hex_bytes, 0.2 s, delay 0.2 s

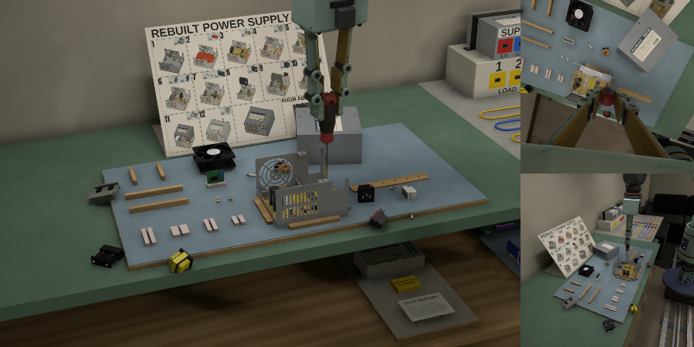R 109 607 1453, -2 100 3, 87 0 49, 30. Base. Camera 816, -2 46 89, 100 3 0

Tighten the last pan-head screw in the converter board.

7F87FA8007E77EFBDEE14800800800
